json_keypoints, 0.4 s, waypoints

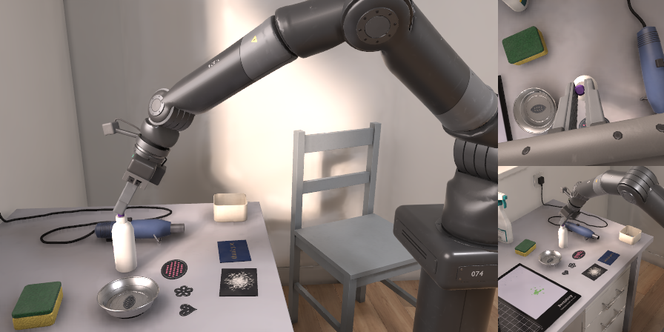R 15 -750 888, 1 -50 -87, -100 -3 0, 12. Camera 850 -554 1228, -95 7 -30, 8 100 0
{"arm": {"points": [13.2, -689.9, 991.9, 30.9, -749.1, 887.8, -1.0, -750.0, 887.8]}}

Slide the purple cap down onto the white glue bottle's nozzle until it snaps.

{"arm": {"points": [13.2, -689.9, 986.7, 38.5, -748.9, 882.6, -8.7, -750.2, 882.6]}}
